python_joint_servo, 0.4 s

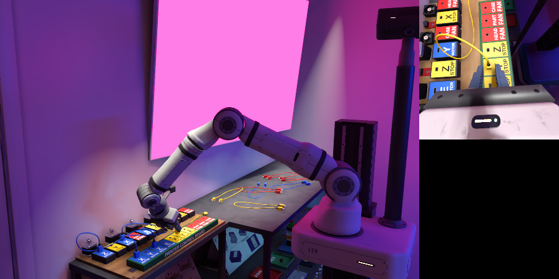R joints 64 58 81 -40 67 140, 191 -568 66, -65 -1 -76, 0 100 0, 25. Torso joints 557. Base. Camera 1287 278 654, -83 -52 -18, -53 85 0
arm.servo_j([1.116, 1.005, 1.418, -0.692, 1.175, 2.448])
arm.gripper.move(0.025)
torso.move(0.557)
base.move(0.000, 0.000, 0.000)

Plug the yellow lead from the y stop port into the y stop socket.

arm.servo_j([1.080, 0.930, 1.428, -0.659, 1.255, 2.278])
arm.gripper.move(0.031)
